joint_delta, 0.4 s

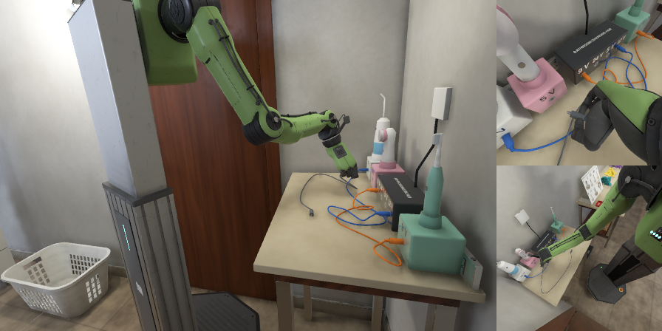R joints 10 21 79 -80 134, 507 -388 61, 57 11 -82, -49 -75 -44, 1, tips 18 35 106, 18 58 107, 7 45 63, -10 43 55. Torso joints 870. Base. Camera -355 -752 373, 67 69 -27, 70 -71 -9

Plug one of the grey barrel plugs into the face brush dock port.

R528476405605790499t501505497i500495497m500500500r500500500 B500500500
